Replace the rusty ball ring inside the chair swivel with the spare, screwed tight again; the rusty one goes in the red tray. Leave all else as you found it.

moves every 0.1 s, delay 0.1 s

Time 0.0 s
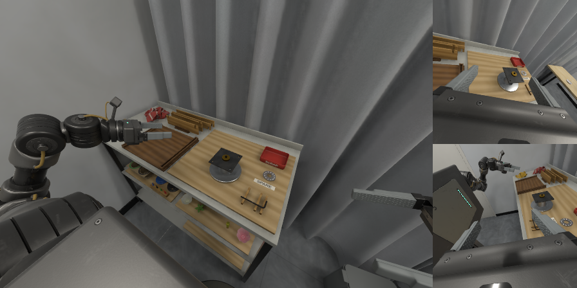C539 R557560275414531541545506589110e650575205 L454572360583530547554479419110e367596299 E531539

hold
R500498500 L500498500
R500494500e500494500 L500494500e500494500
R500489500e500488499 L500489500e500488500
R500483500e500483499 L500483500e500483499
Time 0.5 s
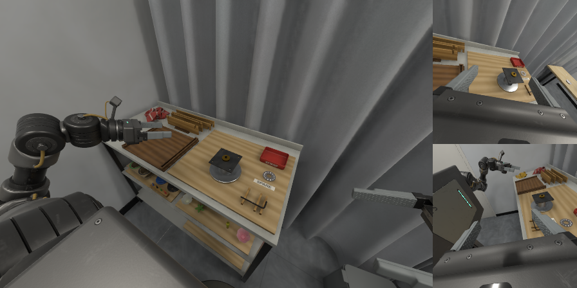C539 R557560275414530541545506589110e650575205 L454572360583530547554479419110e367597299 E531539

R500478499e500479500 L500478499e500479500
R500473500e500475502 L500473500e499474502
R500474500e500476502 L500474500e499475502
R500475500e500477501 L500475500e500476502
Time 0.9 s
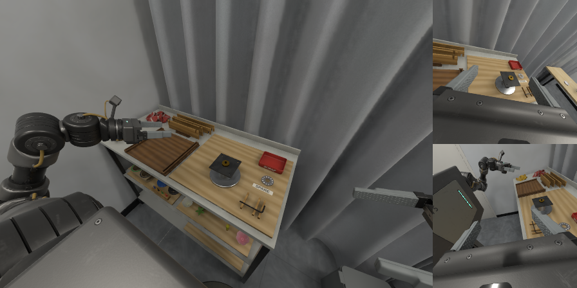C539 R557559275414531541545506589110e650575206 L454571360583530547554479419110e366596299 E531539

R500477500e500477500 L500477500e500477500
R500478500e500477499 L500478500e500478499
R500478500e500478499 L500478500e500478499
R500477500e500477500 L500477500e500478500
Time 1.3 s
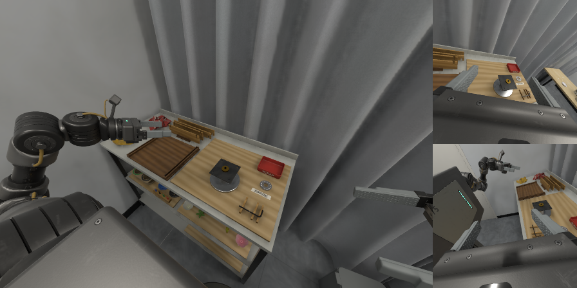C539 R557559275414531541544506589110e650575206 L454571360583530547554479419110e366596300 E531539

R500477500e500478500 L500477500e500478500
R500477500e500477500 L500477500e500477500
R500478500e500478499 L500478499e500478500
R500478499e500478500 L500478499e500478500
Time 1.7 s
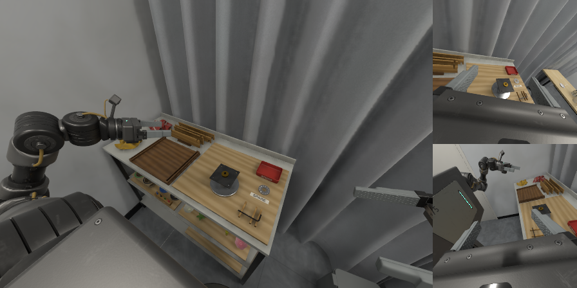C539 R557559275414531541544506589110e650575206 L454571360583530547554479419110e366596300 E531539

R500479499e500479500 L500479500e500479500
R500480500e500480500 L500480500e500480499
R500480500e500480500 L500480500e500480499
R500478500e500478500 L500478500e500479500
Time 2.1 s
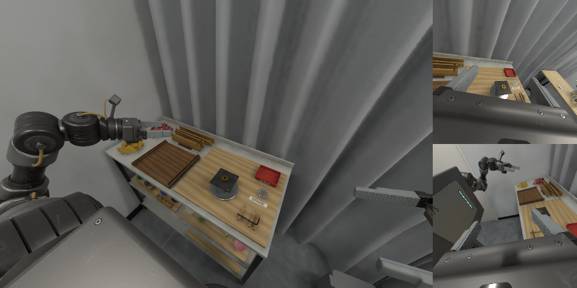C539 R557559275414531541545506589110e650575206 L454571360583530547554479419110e366596300 E531539

R500479500e500478500 L500479500e500479500
R500480500e500480499 L500480500e500480499
R500484500e499482498 L500484500e501483497
R500489500e499487497 L500489500e501488497
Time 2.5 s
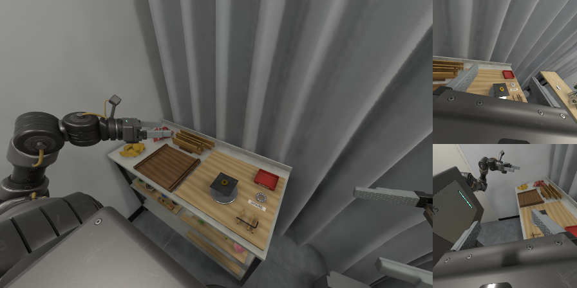C539 R557559275414530541545506589110e650574206 L454571360583530547554479419110e366595299 E531539

hold
hold
hold
hold
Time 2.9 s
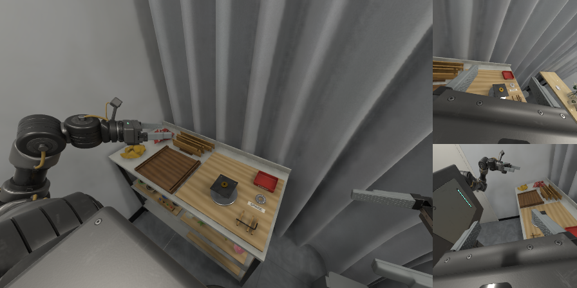C539 R557560275414530541545506589110e650575205 L454573360583530547554479419110e367596299 E531539

hold
hold
B500500503
B500500513
B500500528
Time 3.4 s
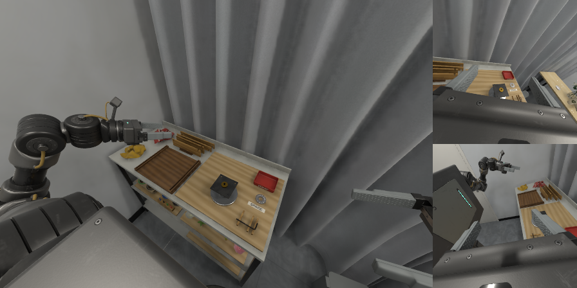C539 R557560275414530541545506589110e650575205 L454572360583530547554479419110e367596299 E531539

L498500500 B500500543
B500500555
R498499501 L497500500 B500500563
B500500568
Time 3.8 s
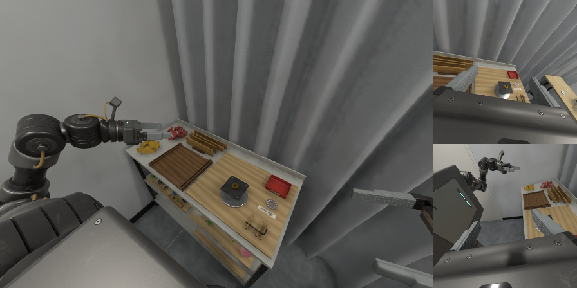C539 R557560275414530541545506589110e650575210 L454572360583530547554479419110e364596295 E531539

B500500571
B500500572
B500500568
B500500561
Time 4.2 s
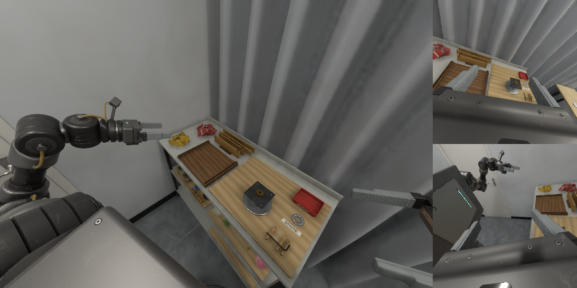C539 R557560275414530541544506589110e650575209 L454572360583530547554479419110e365596295 E531539

B500500553
B500500542
R501500499 B500500528
L502499500 B500500513
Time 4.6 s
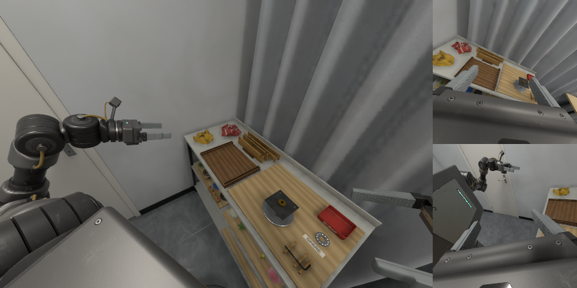C539 R557560275414531541544506589110e650575206 L454572360583530547554478419110e367596298 E531539

L503499500
R502500499
R501500499
hold
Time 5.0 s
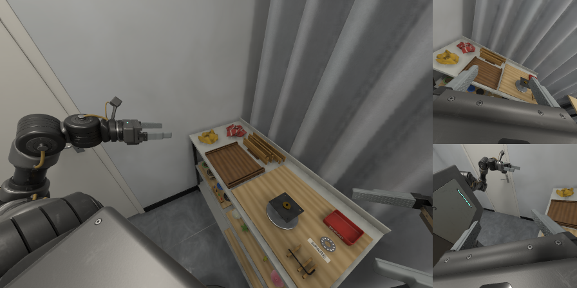C539 R557560275414531541545506589110e650575205 L454572360583530547554479419110e366596299 E531539

hold
hold
hold
hold
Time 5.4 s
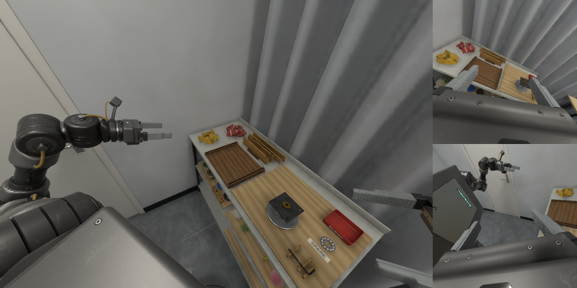C539 R557560275414531541545506589110e650575205 L454572360583530547554479419110e367596299 E531539

E488504
E463514
E429527
E399539
E381545
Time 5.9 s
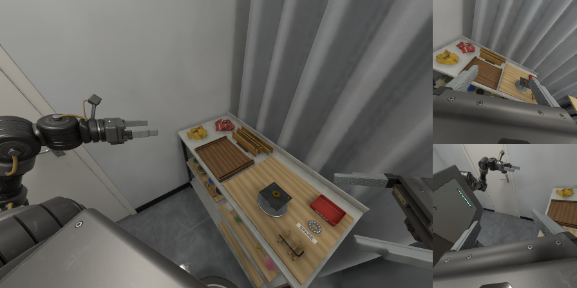C543 R548559286408531524527506596110e652573234 L431571351573530562568479430110e356595274 E520543

E381546
E398539
E430527
hold
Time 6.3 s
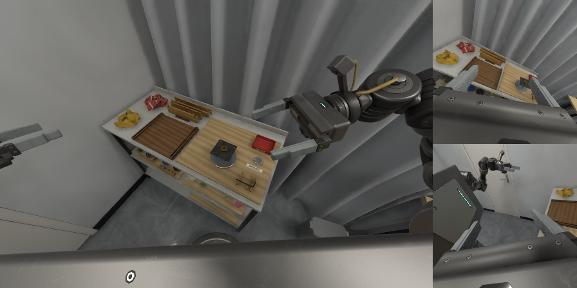C554 R516555305407531478479506598110e632570308 L383567307535530589593479470110e352591204 E492554

hold
hold
hold
hold
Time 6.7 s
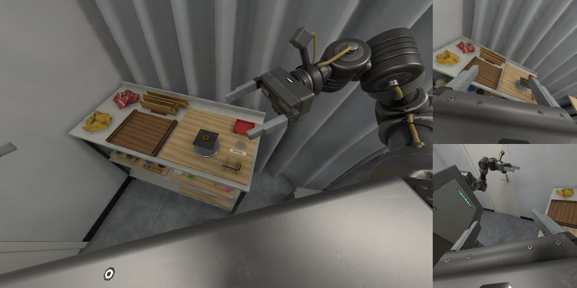C556 R510555306410531470471506595110e625569320 L376567297527530591595479479110e355590192 E487556

hold
R500501500499500499460
R498505504495502496460
R496511508488505491460
R493520515479510484460
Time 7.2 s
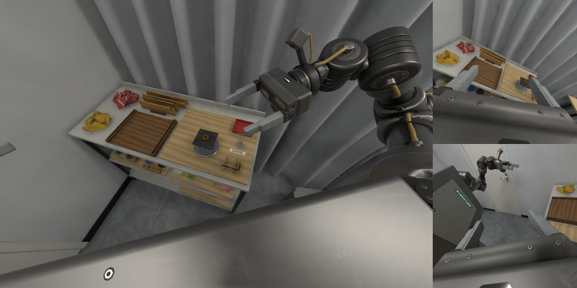C556 R509557308411534470474516595081e624569322 L376567297527530591595479479110e355590192 E487556

R490527520472514478460
R489531523469518475460
R489531523469520475467
R489531522470522475500
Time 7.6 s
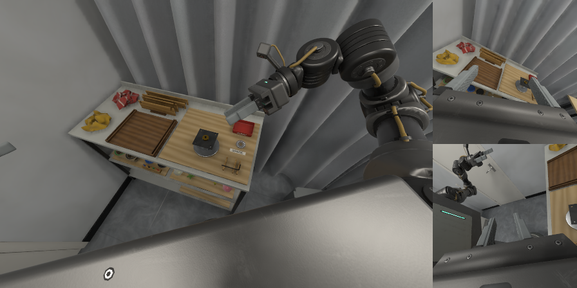C556 R505569317418550472507558581024e615567329 L376567297527530591595479479110e356590192 E487556

R490532523471524475500
R490532523472527476500e475489517
R490531523473528476500e480482514
R490531523474529477500e480476514
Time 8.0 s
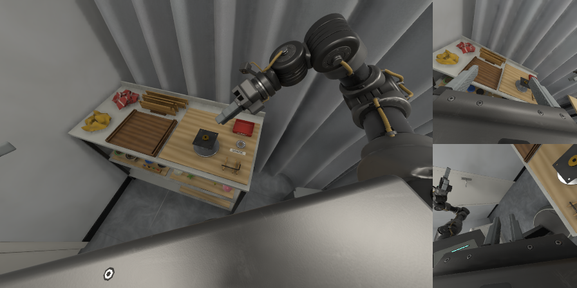C556 R501580325427564476548573548020e607564334 L376567297527530591595479479110e355590192 E487556

R490531523475531477500e477476514
R490531523477533477500e475476513
R491530524479534478500e473478513
R491530524481535479500e471480512
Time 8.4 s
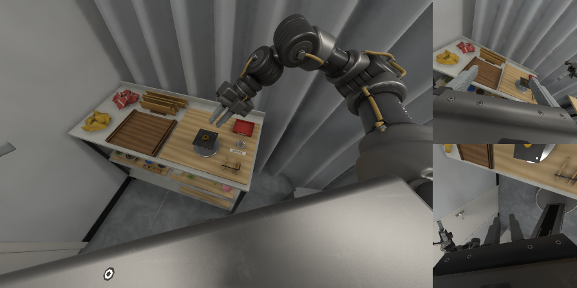C556 R496594336442579481582556487020e595553341 L376566297527530591595479479110e355590192 E487556

R490530523482536479500e467480512
R491531523484537480500e466482510
R491531523485539480500e464482509
R490529524487540481500e462486508
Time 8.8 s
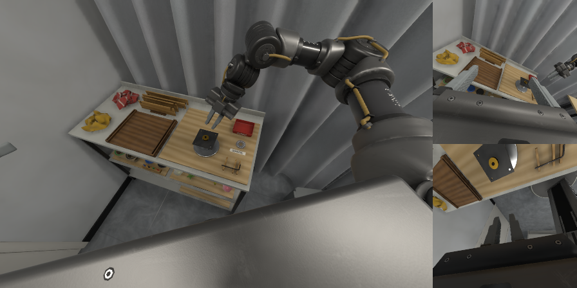C556 R492608345458590486573523435020e582546345 L376567297527530591595479479110e355591192 E487556

R490530524489541481500e457486506
R491529524492541482500e455492504
R491529523493541483500e454494502
R491529523495542484500e453496500
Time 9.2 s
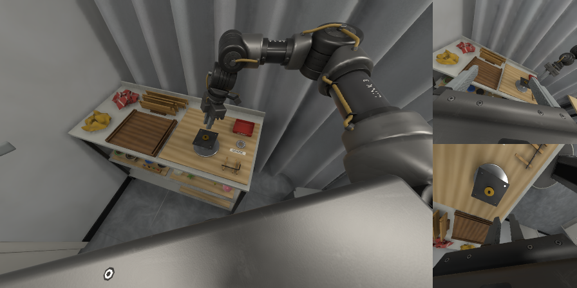C556 R489619354474596491534500406020e568542347 L376567297527530591595479479110e355590192 E487556

R491529523497543485500e450498497
R491529523500542485500e447500494
R491530521501540486500e450508493
R493530516502531490500e460517493
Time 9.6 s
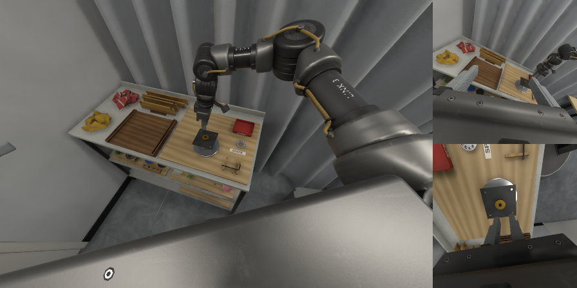C556 R485632365495600498468497405020e542542345 L376566297527530591595479479110e355590192 E487556

R496532509501519494500e473522495
R499527504501508498500
R501519501
R501509500
